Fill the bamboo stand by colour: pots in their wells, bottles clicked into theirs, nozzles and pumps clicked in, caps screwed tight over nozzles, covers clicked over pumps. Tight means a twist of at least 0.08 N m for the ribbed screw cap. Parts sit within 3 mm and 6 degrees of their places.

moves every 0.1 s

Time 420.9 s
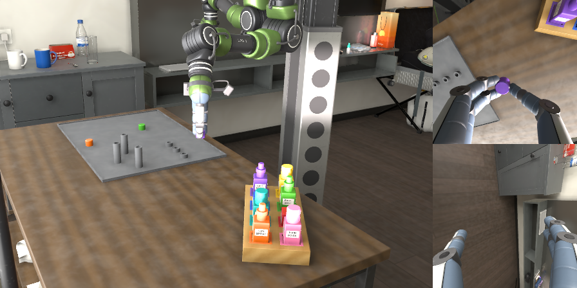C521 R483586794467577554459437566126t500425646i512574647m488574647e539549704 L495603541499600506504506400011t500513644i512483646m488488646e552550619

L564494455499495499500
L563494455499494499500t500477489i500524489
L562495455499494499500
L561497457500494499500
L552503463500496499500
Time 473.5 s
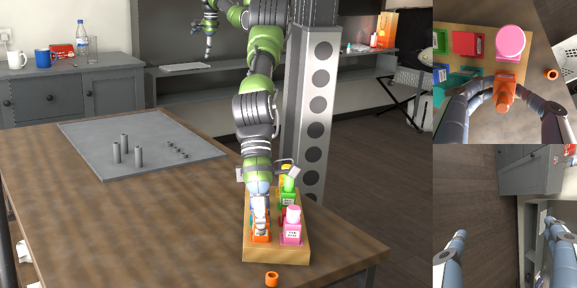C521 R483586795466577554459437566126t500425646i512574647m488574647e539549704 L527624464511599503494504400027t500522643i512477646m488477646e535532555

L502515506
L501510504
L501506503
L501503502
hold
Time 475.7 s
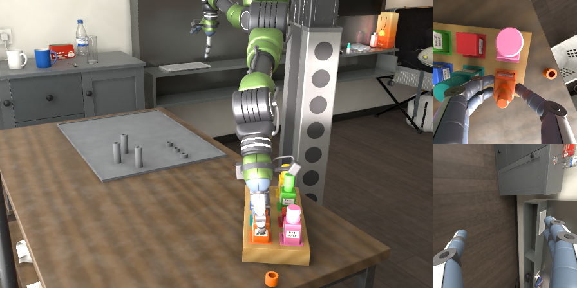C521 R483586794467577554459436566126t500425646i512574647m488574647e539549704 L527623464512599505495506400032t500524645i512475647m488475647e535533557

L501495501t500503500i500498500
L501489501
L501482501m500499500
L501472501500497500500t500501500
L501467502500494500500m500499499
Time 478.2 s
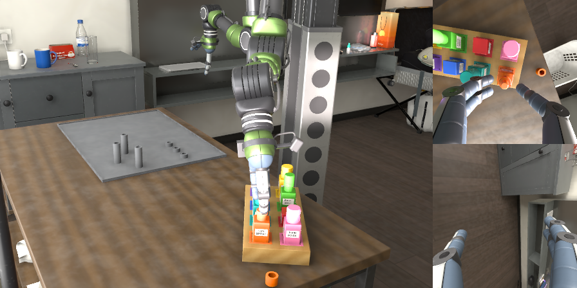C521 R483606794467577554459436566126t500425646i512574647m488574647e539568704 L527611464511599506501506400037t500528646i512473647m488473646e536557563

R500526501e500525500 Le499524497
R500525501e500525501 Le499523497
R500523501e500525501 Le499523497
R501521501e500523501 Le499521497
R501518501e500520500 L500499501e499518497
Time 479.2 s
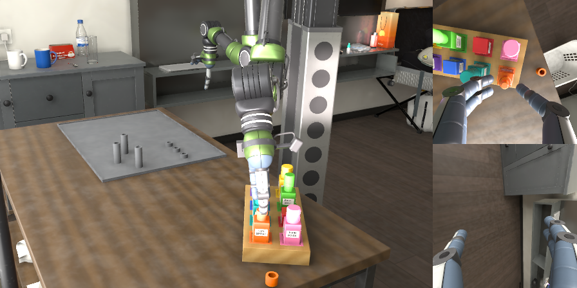C521 R483622794467577554459436566126t500425646i512574647m488574647e539585704 L527611464511599506501506400037t500528646i512473647m488473646e535572561

hold
L501497500500499500500t500499500i500502499
L501488497500496501500t500498500m500501500
L503479490499492502500
L507482474497491505500
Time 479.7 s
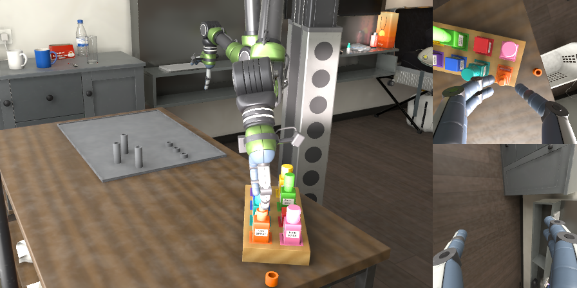C521 R483622794467577554459436566126t500425646i512574647m488574647e539585704 L528606461510599506506505400035t500526645i512475646m488474646e535571559

L511493459496490508500t500499500i500501500m500501500
L513509450495488510500t500499500
L513522451494486510500t500499500
L511537460492484510500t500499500
R500501502 L508546472491483510500t500501500m500501500
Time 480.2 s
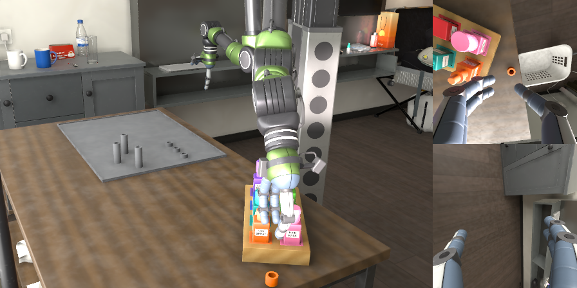C521 R483622794466577554459436566126t500425646i512574647m488574647e539585704 L532614441495600498526500403033t500525645i512475646m488474646e538561546

L506548486492485509500t500501500
L503543495493488507500m500501500
L501532500
L500522501
L500511501499499500500
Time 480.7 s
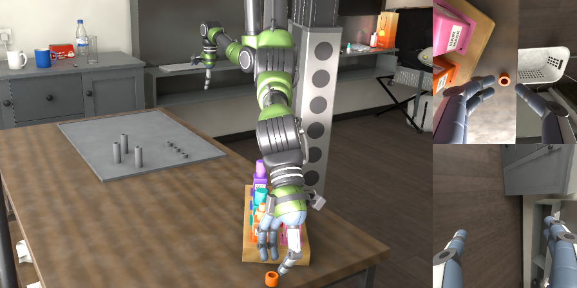C521 R483622794467577554459436566126t500425646i512574647m488574647e539585705 L533630438488599490538496408033t500526645i512476646m488475646e539560545

hold
hold
hold
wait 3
L501503501
L500506501501500499500
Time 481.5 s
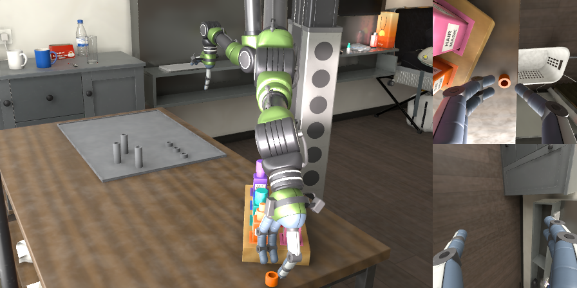C521 R483622794467577554459436566126t500425646i512574647m488574647e539585705 L533631438488599490539495408033t500526645i512476646m488475646e539560545

L500511501
L500512501
L501513502
L501510501
L501506501
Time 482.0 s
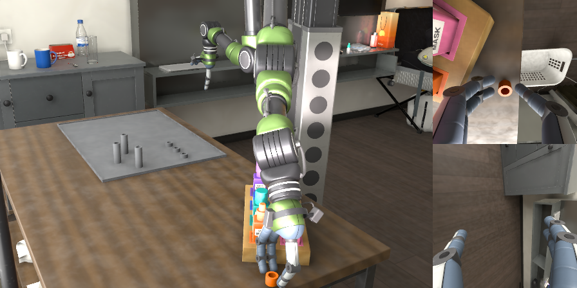C521 R483622794467577554459436566126t500425646i512574647m488574647e539585705 L533637438489599491539496408033t500526645i512476646m488475646e538558543

L500503501
hold
hold
hold
Lt500495500i500504500m500504500
hold
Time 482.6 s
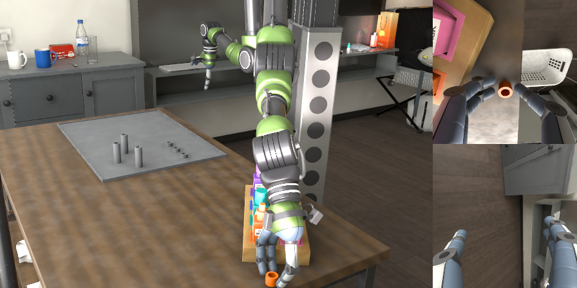C521 R483622794467577554459436566126t500425646i512574647m488574647e539585705 L533637439489599491539496408029t500523645i512477646m488477646e538557542

Lt500495500m500504500
Lt500495500i500504500m500504500
Lt500495500m500504500
Lt500495500i500504500m500504500
L501499501t500499500i500504501m500499500
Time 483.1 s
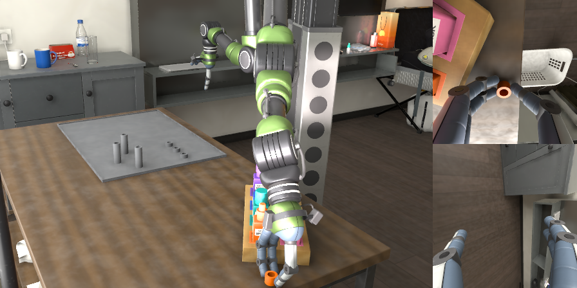C521 R483622794467577554459436566126t500425646i512574647m488574647e539585705 L533637438489599491539496408018t500517646i512482646m488481647e538557542

Lt500501500
Li500504501
Li500505500
Li500506500
Li500506500
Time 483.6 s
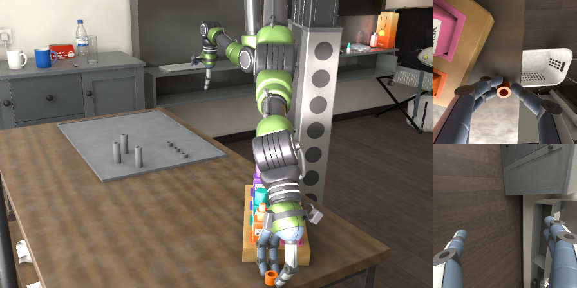C521 R483622794467577554459436566126t500425646i512574647m488574647e539585705 L533637439489599491539496408017t500518646i512489647m488480647e538557542

Li500506500
Li500506500
Lt500497499i500502499m500501500
Lt500495499i500502499m500503500
L501497500
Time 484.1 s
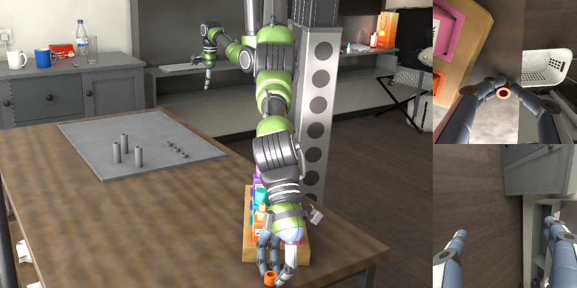C521 R483622794467577554459436566126t500425646i512574647m488574647e539585705 L533637438489599491539496408012t500516645i512494646m488480647e538557542

L501491501m500503499
L501483501m500504498
L500474501i500501499
L500463501t500497499m500504499
L500453501
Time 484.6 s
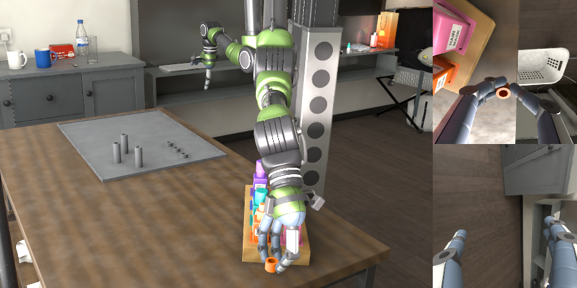C521 R483622794467577554459436566126t500425646i512574647m488574647e539585705 L533628438489599491539496408011t500516645i512495646m488480646e539560545

L500446502
L500442502501500499500
L497445509504502496500
L492450519507504491500
L486462532510506487500
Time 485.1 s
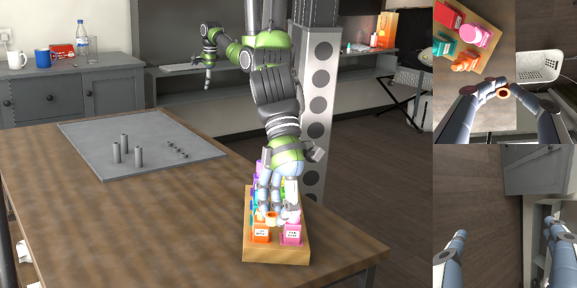C521 R483622794467577554459436566126t500425646i512574647m488574647e539585705 L531605442496600496536498407011t500516645i512495645m488480647e537561546

L482476543512507485500
L479489550512508484500
L478497552512508484500
L478501553511507484500
L478502553511507484500
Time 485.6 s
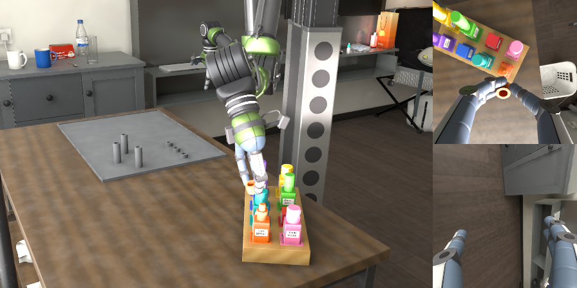C521 R483622794467577554459436566126t500425646i512574647m488574647e539585705 L522600464520597511526506404011t500516645i512495645m488480647e529567554

L478503554511507483500
L478503554510507483500
L478503554510507483500
L478502554509507483500
L478502554509507483500
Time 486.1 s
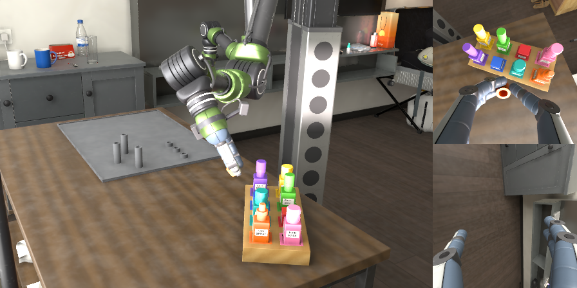C521 R483622794467577554459436566126t500425646i512574647m488574647e539585704 L512602487545586521518515403011t500516645i512495645m488480647e522573566

L478503554508507482500
L478506554508507482500
L478509553508507482500
L478513552507507482500
L479519551507507482500
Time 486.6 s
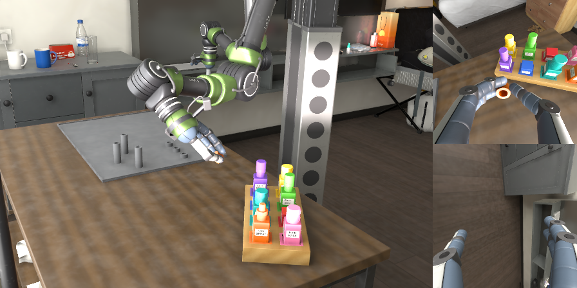C521 R483622794467577554459436566126t500425646i512574647m488574647e539585704 L503605511570568524512521403011t500516645i512495645m488480647e518577578

L480526547506507482500
L483534542506507482500
L486542533505507482500
L490550524505507482500
L493551515504506484500
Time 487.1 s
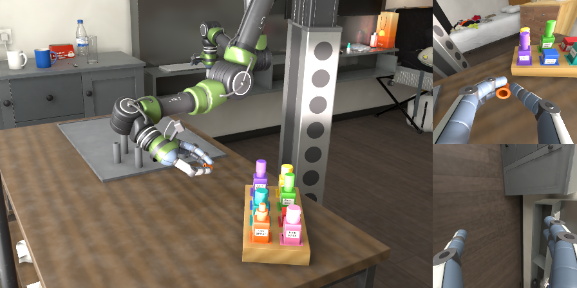C521 R483623794467577554459437566126t500425646i512574647m488574647e539585704 L496622526588543520508527404011t500516645i512495645m488480647e513578585

L496546507503505488500
L499535503502504492500
L501523501
L502513501
hold
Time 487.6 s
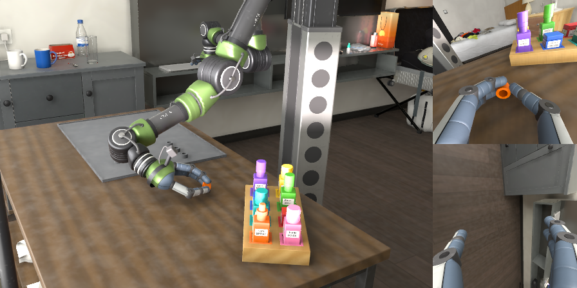C521 R483622794467577554459437566126t500425646i512574647m488574647e539585704 L496635527593534517507528404011t500516645i512495645m488480647e505574582

hold
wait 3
L501500500
L501500499
hold
hold
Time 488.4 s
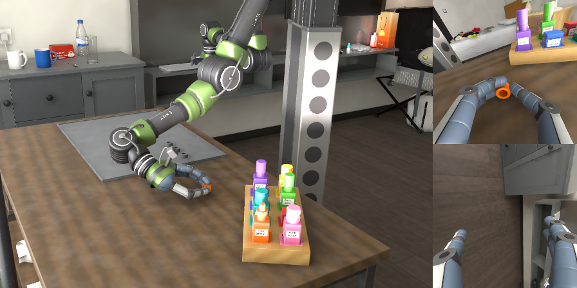C521 R483622794467577554459437566126t500425646i512574647m488574647e539585704 L496635527593534517507528404011t500516645i512495645m488480647e505574582

hold
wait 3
L501502501
L501504501
L500505501
L500505500
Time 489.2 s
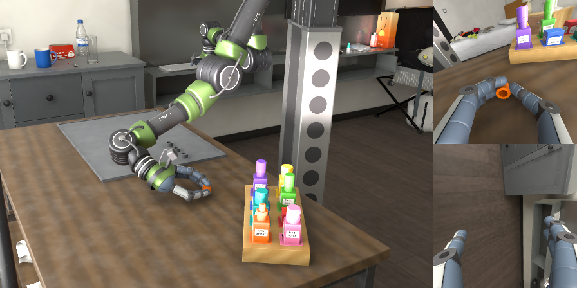C521 R483622794467577554459437566126t500425646i512574647m488574647e539585704 L496637527593534517507528404011t500516645i512495645m488480647e505573581

hold
L501502500
hold
Li500500501m500505499
hold
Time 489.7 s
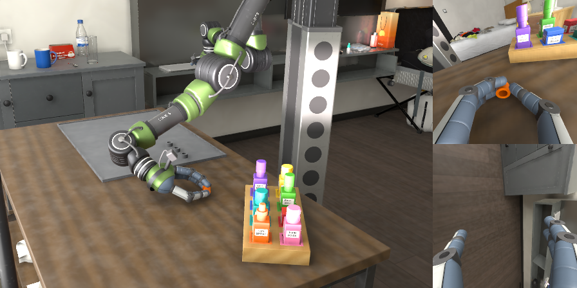C521 R483623794467577554459437566126t500425646i512574647m488574647e539585704 L496637527593534517507528404011t500515645i512495646m488480647e504572580

Lt500498500m500504499
Lt500499500m500502500
Lt500501500i500499500m500499500
Lt500502500i500497500m500498500
Lt500504500i500496500m500497500
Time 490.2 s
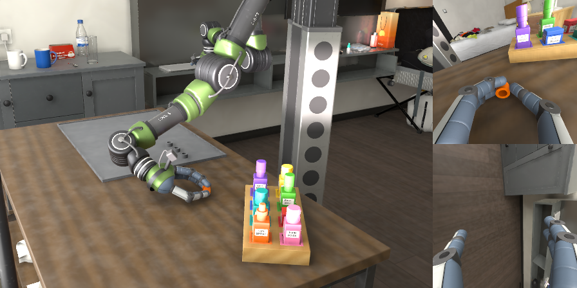C521 R483623794467577554459437566126t500425646i512574647m488574647e539585704 L496637527593534516507528404014t500517646i512493646m488478647e504572580

Lt500505500i500495500m500496500
Lt500507500i500483501m500492500
Lt500506500i500481500
Li500481500
Li500491500m500500499
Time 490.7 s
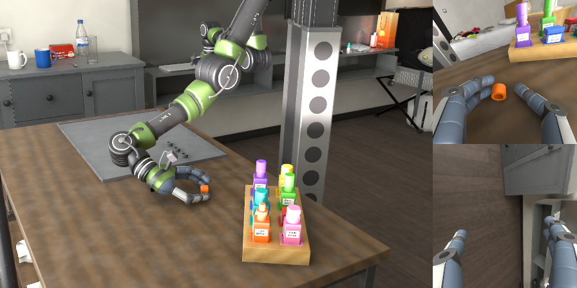C521 R483622794467577554459437566126t500425646i512574647m488574647e539585704 L496637527593534517507529404037t500525646i512472646m488470647e504573580

Li500500501m500503500
L501497501499500502500i500504501m500505500
L501495501499500504500i500505500
L502490501498500512500i500503500
L504486502497500520500
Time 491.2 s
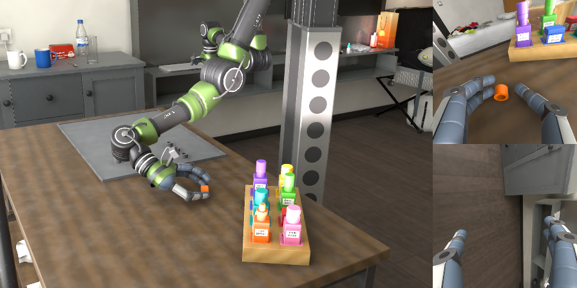C521 R483622794467577554459437566126t500425646i512574647m488574647e539585704 L496636527589542516504527404033t500525646i512475647m488475647e507575583

L506484502495500529500
L507484503494500535500
L507485502492500541500
L508487502491499547500
L509491502491499550500
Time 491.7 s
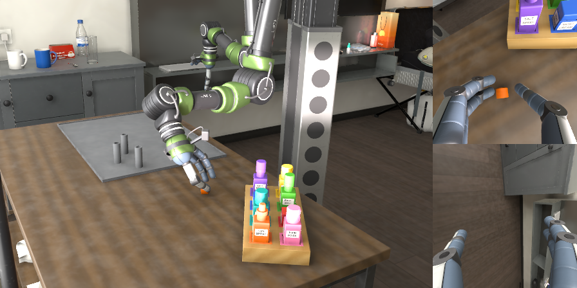C521 R483622794467577554459437566126t500425646i512574647m488574647e539585704 L498631528550586509492515402032t500525646i512476647m488475647e530585598

L509494503491500551500
L508497503491500547500
L506498502492500540500
L504499502495500529500
L502499501497500516500
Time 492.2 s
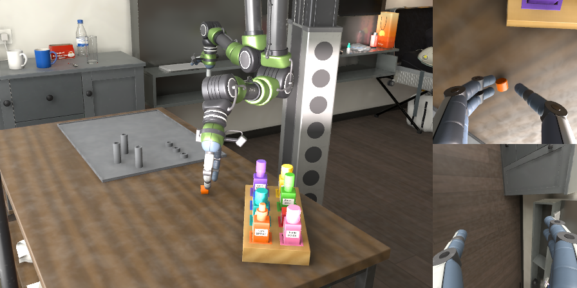C521 R483623794467577554459437566126t500425646i512574647m488574647e539585704 L499630528491600499487497401032t500525646i512476647m488475647e549586619

hold
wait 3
L501500500
hold
hold
L499502503500503499500
